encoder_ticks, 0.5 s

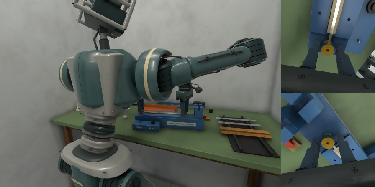R joints 111 56 -120 125 -88 73 166, 368 -227 97, 0 0 -100, -98 19 0, 35. L joints 107 16 -111 123 -85 68 -154, 303 20 96, 1 0 -100, -97 -24 0, 33. Torso joints 359. Base. Camera -404 -421 391, 83 51 -23, 51 -86 -6
3310,2690,679,3465,1050,2882,3935,35,3266,2230,783,3443,1085,2817,298,33,359,0,0,2048

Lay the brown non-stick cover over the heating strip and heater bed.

3399,2767,735,3454,1144,3002,3601,35,3350,2359,805,3466,1187,2869,380,33,360,0,0,2048
